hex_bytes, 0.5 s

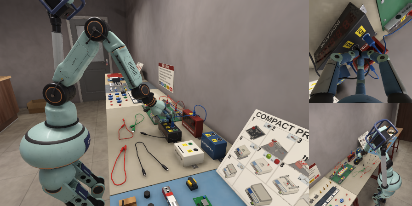R 78 402 878, 61 74 28, 60 -67 45, 7, tips 0 -13 146, 8 7 145, -9 6 146. Base. Camera 499, 0 33 94, 100 1 0

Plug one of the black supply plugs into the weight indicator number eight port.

8057EA815800800800FFF800800800800800800800800800800800800
